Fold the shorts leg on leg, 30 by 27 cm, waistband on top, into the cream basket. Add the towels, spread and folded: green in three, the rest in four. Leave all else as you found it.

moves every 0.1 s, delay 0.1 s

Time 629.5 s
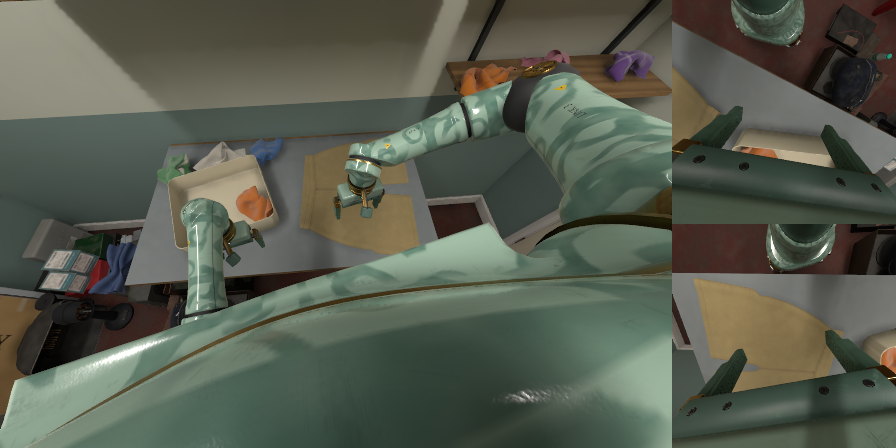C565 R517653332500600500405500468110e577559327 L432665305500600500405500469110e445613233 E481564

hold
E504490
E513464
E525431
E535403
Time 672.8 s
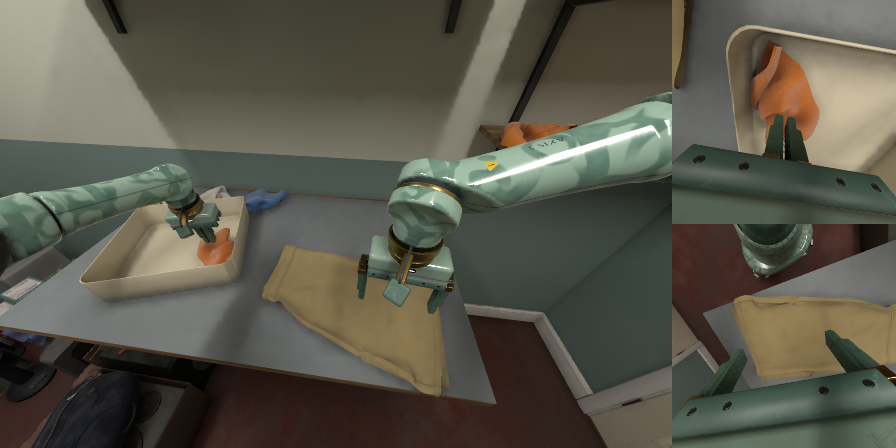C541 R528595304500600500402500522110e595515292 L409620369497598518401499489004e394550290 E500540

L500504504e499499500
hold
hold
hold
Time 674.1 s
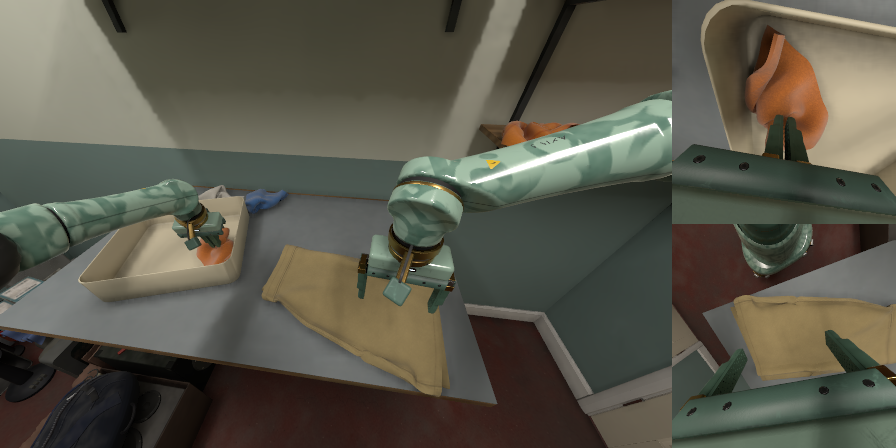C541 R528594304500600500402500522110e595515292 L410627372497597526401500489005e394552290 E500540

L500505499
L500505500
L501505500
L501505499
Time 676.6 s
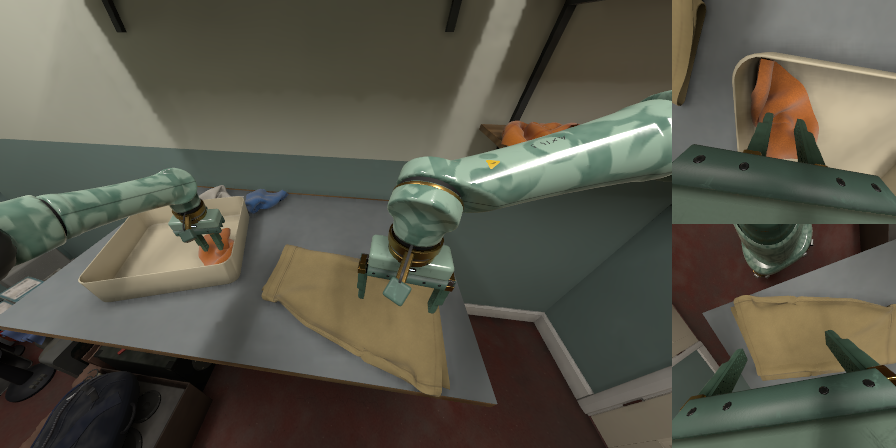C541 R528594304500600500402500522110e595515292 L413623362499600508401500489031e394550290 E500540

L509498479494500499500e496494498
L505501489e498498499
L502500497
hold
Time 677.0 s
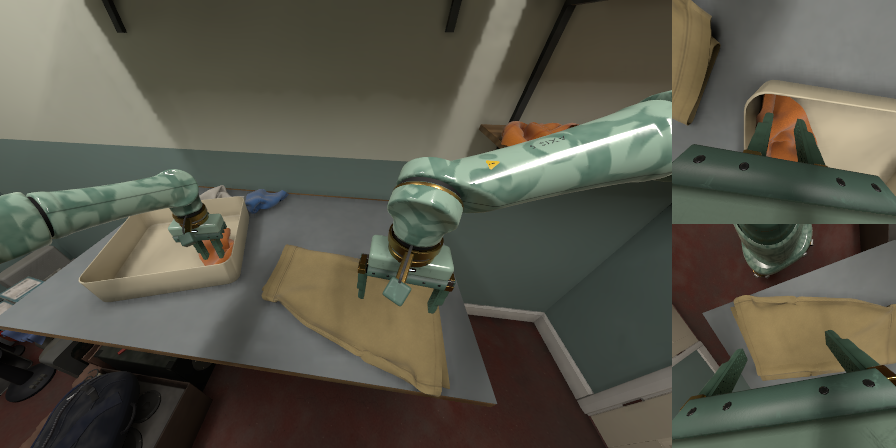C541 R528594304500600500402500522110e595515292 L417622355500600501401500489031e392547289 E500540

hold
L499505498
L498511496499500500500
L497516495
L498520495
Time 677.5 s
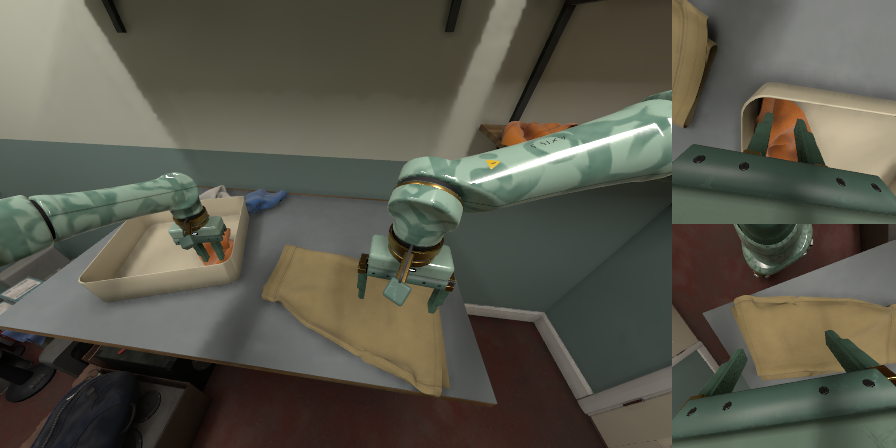C541 R528594304500600500402500522110e594515292 L416624355500600501401500489031e392549289 E500540

L499523496500500501500
L500522498
L501517499
L501511499
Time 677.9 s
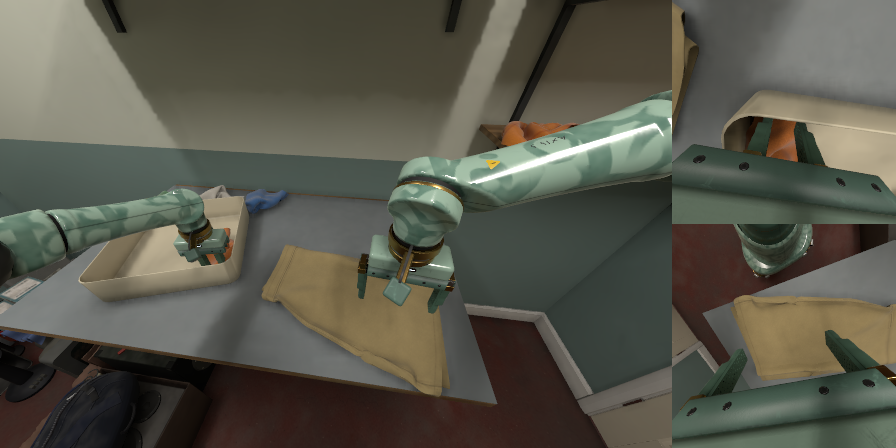C541 R528594304500600500402500522110e595515292 L416634353500600500401500489031e393553289 E500540

L500504499
L500501499
hold
hold
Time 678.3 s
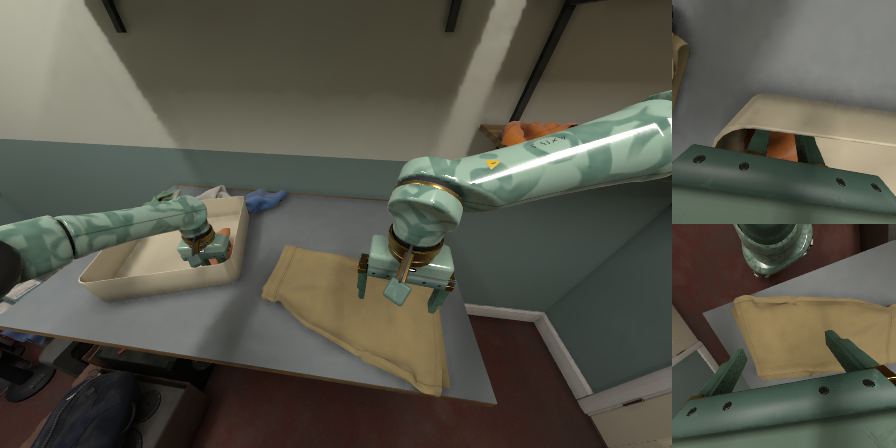C541 R528594304500600500402500522110e595515292 L416637353500600500401500489031e393555289 E500540

hold
L500501499
L500502499
L500503500
L500502500
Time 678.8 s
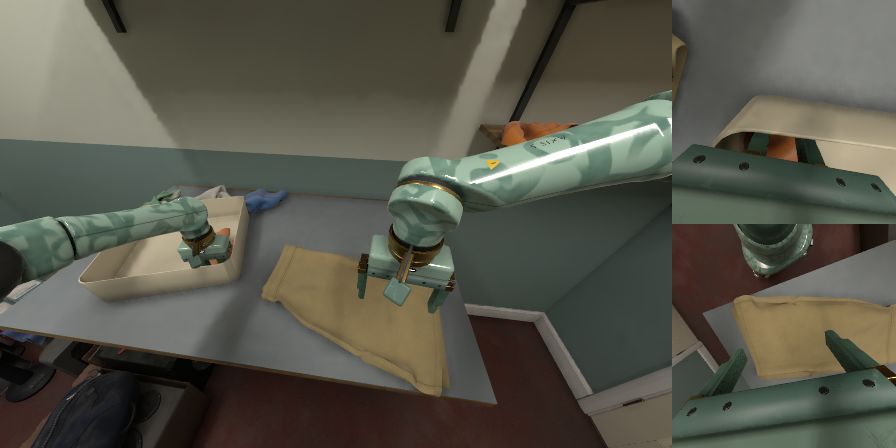C541 R528594304500600500402500522110e595515292 L416638353500600500401500489031e393555289 E500540

L500502500
L500502499
L500502499
L500502500
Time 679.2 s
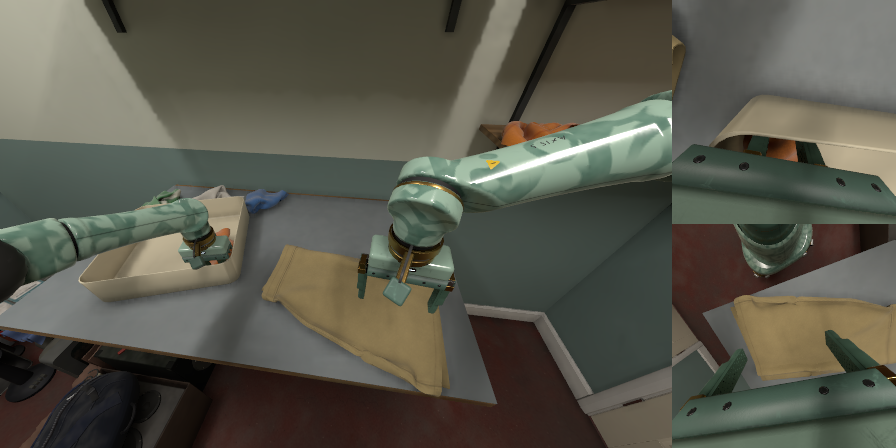C541 R528594304500600500402500522110e594515292 L416639353500600500401500489031e394556289 E500540

hold
hold
L500502499
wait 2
L500502499500500500490
L500502499500500500490
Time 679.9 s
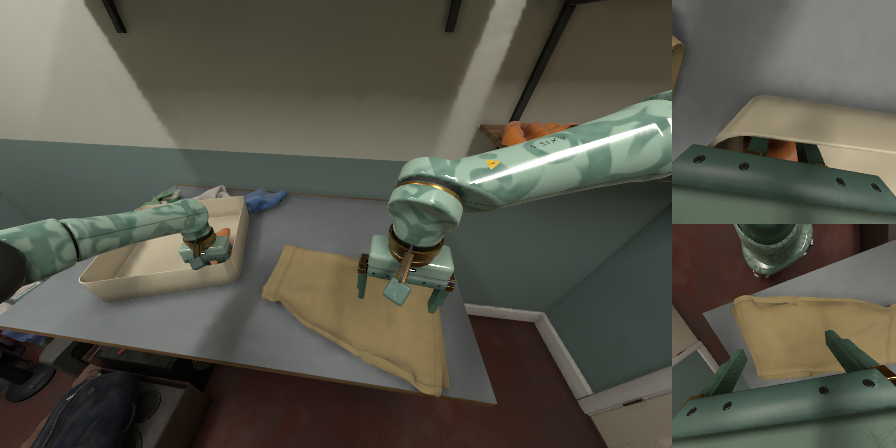C541 R528594304500600500402500522110e594515292 L416639353500600500401500489031e394556289 E500540

L499502499499500500490
L499502499499500501490
L499502499500500501492
L499502499500500500495
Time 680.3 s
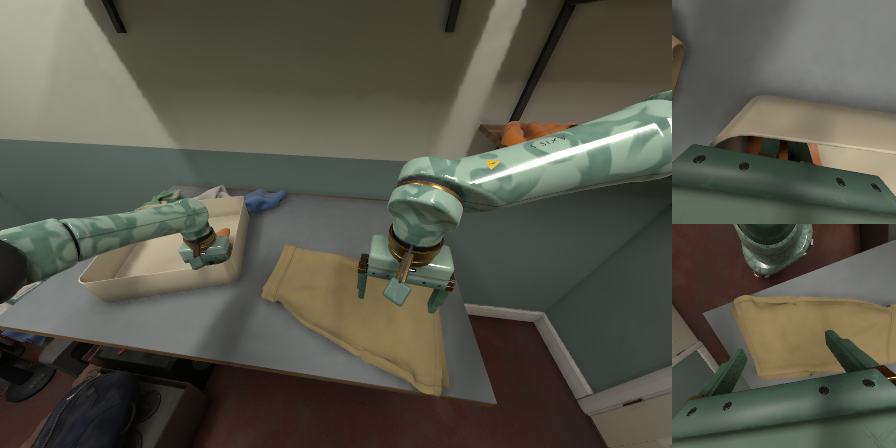C541 R528594304500600500402500522110e594515292 L416639353500600500401500489011e394556289 E500540

hold
hold
L499503499
hold
hold
L499502499
hold
L499503499
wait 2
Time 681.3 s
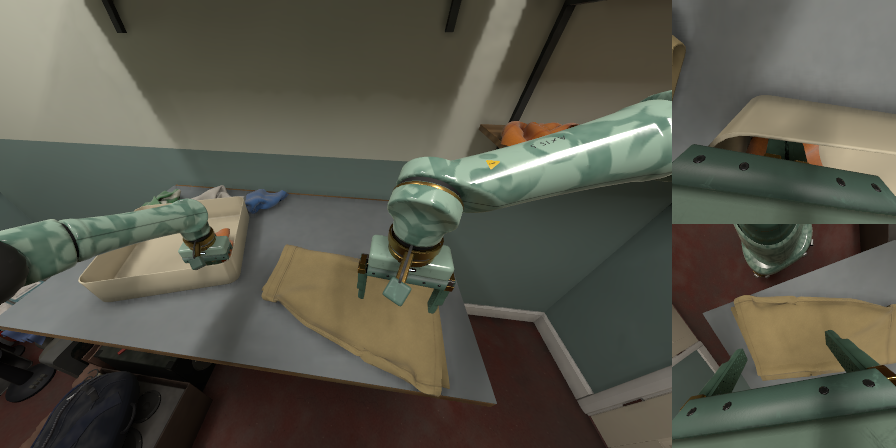C541 R528594304500600500402500522110e594515292 L416639353500600500401500489002e394556289 E500540

L499502499
hold
hold
L499503499
hold
hold
hold
L499502499
hold
hold
L499503499
hold
hold
hold
hold
hold
L499502499
hold
hold
hold
L499503499
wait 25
L498491500
L497479501500500501500
L496465502
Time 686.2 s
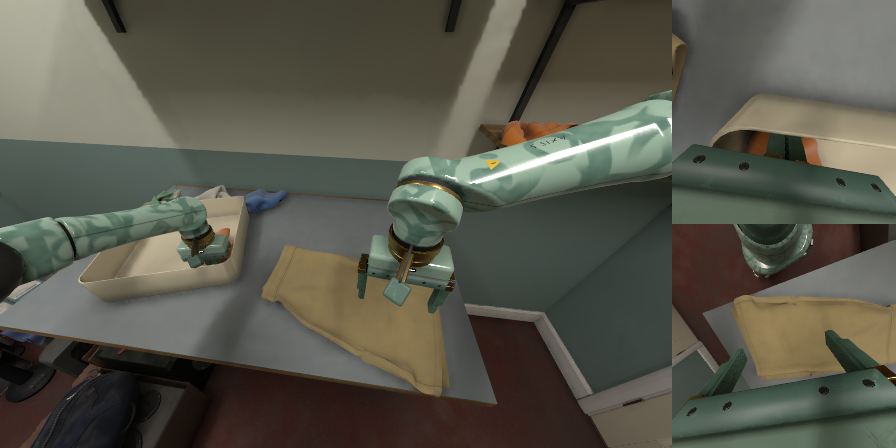C541 R528594304500600500402500522110e595515292 L415636353500600500401500489002e393556289 E500540

L496456502500500500495
L496453503500501500500
L495454503502501501500
L494454505508500501500
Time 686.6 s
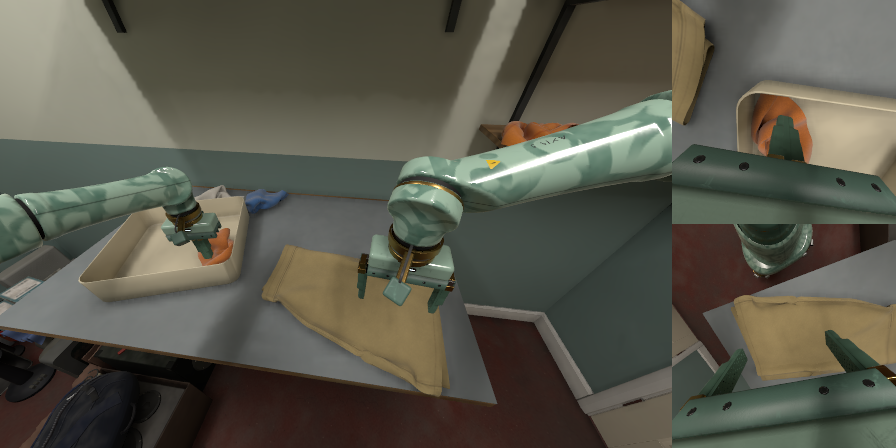C541 R528594304500600500402500522110e595515292 L413618354499600501401499490000e390548287 E500540

L492454506513500502500e483477482
L492453507516500502500
L493454507517500502500
L493456506516500502500
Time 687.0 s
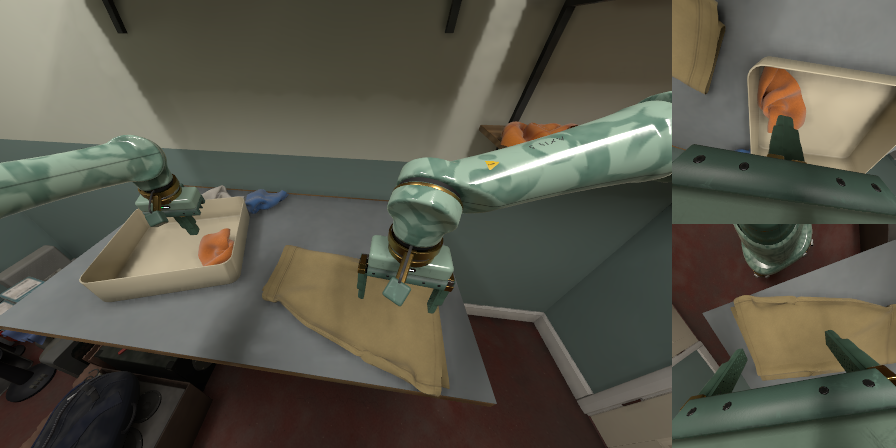C541 R528595304500600500402500522110e594515293 L410598357497598521401499490000e383539280 E500540

L493457506516500501500
L494458505517500501500
L496459503517500502500
L496461502516500502500
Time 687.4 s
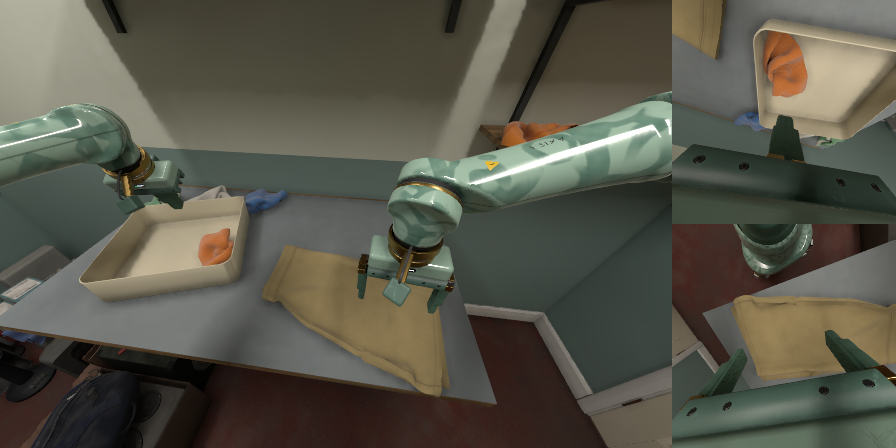C541 R528595304500600500402500522110e595515292 L407580360495589545401499489000e377535272 E500540

L497462502516500502500
L497463501517500502500
L497463500517500502500
L498465498517500501500
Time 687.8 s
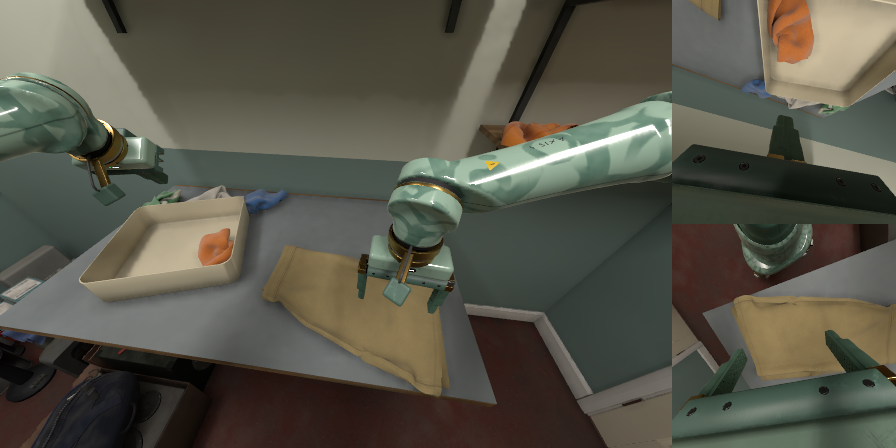C541 R528595304500600500402500522110e594515292 L406563361492575566401499489000e373534264 E500540

L498468498516500502500
L499475498512500502500
L500484498508500501500
L500492499
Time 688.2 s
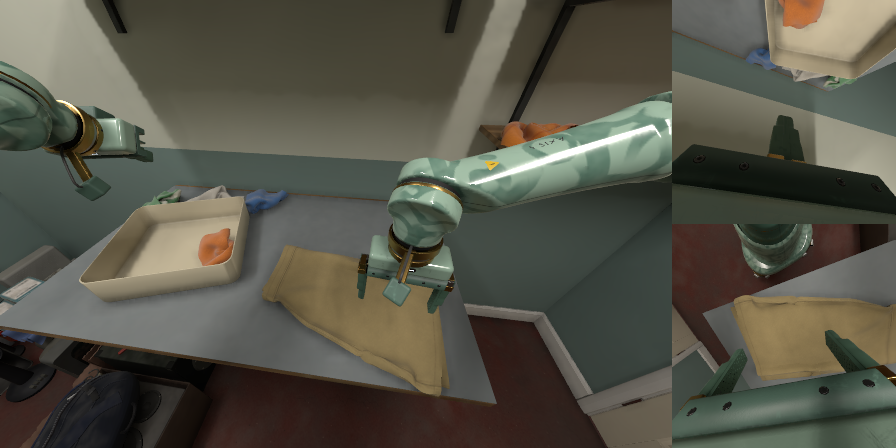C541 R528595304500600500402500522110e595515293 L406551360491559580401499489000e370535258 E500540

L500497500
L500499500501501500500
hold
L500500499500500500500
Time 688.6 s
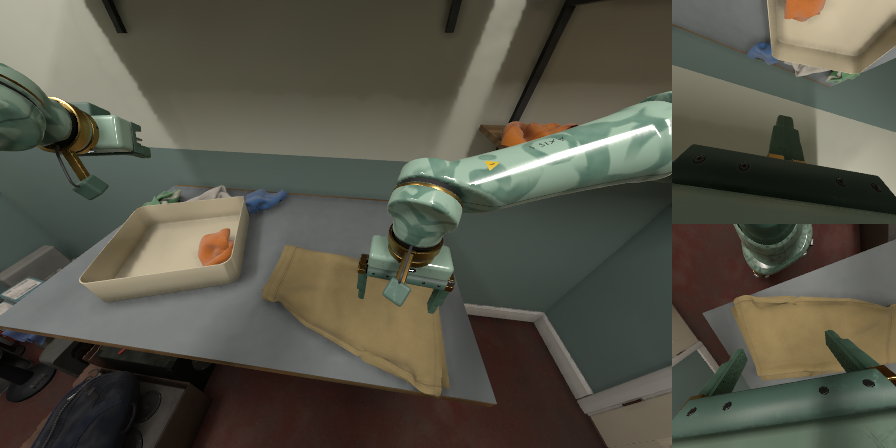C541 R528595304500600500402500522110e594515292 L405549360491557582401499490000e369535257 E500540

hold
hold
L499510503498499499540e502498502
L497521505495498499540
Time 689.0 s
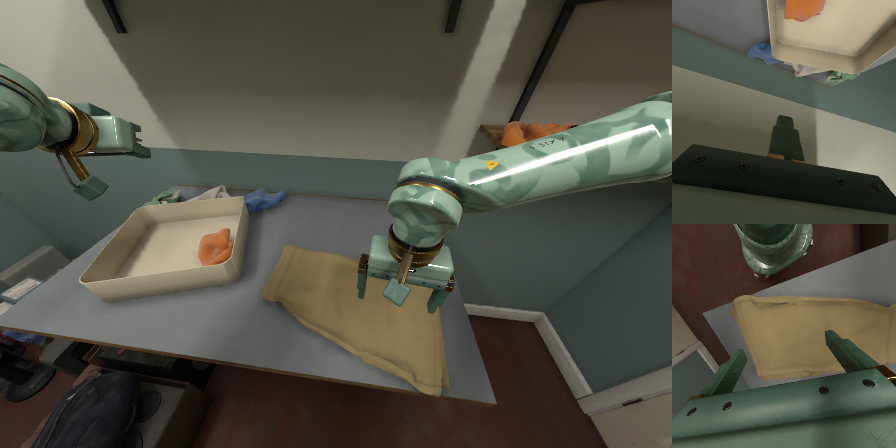C541 R528595304500600500402500522110e594515292 L405550360491558581401499490000e369535257 E500540

L494532508492497498540
L494539510490497498540
L494542511490496498537
L493543510490496498500
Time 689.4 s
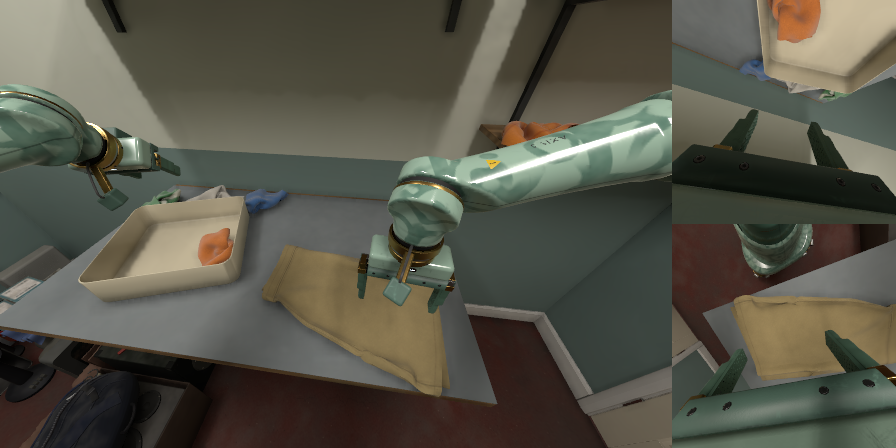C541 R528594304500600500402500522110e595515292 L403564364489568573401500485077e371535261 E500540

L493542510489496498500
L493542510489496498500e510505518
L494542510490496498500e511505518
L494539510491497498500e512506519
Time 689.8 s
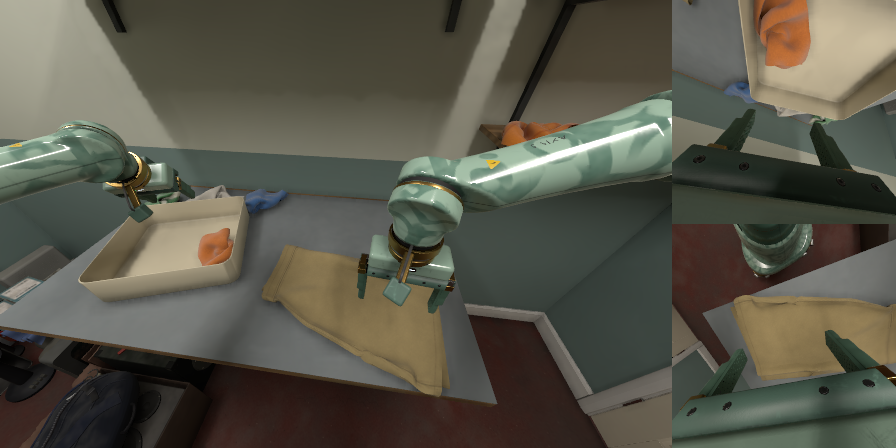C541 R528594304500600500402500522110e595515292 L400584369487579560402500479077e375538269 E500540

L495531507492497498500
L497520504495498499500
L499509502
L500502500500500500500
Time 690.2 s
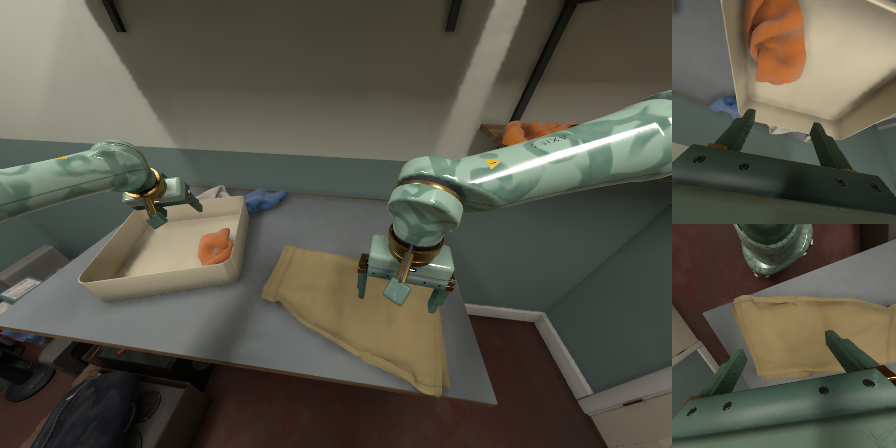C541 R528594304500600500402500522110e595515292 L398595372487585551403500475077e379540275 E500540

hold
hold
L503507502497500499500
L507517505494501499500
L510527507491503498500
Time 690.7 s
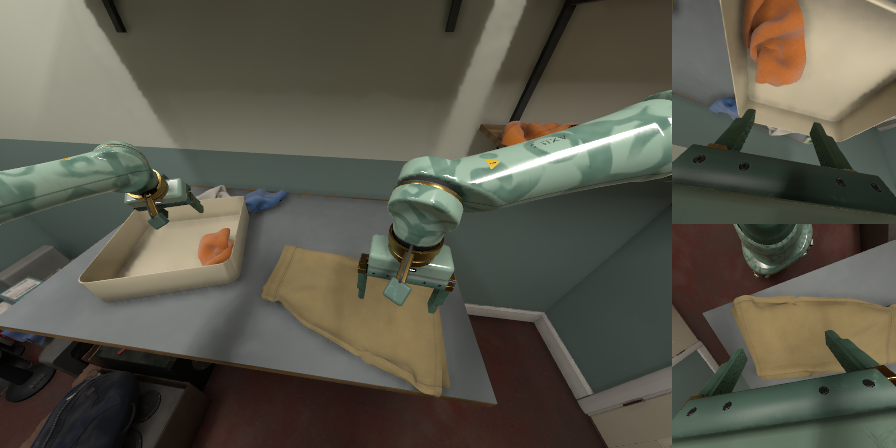C541 R528594304500600500402500522110e595515292 L398596372487585551403500475077e380541277 E500540

L511533508489503497500
L510536506488503497500
L508536504488503498500
L505536501490503498500
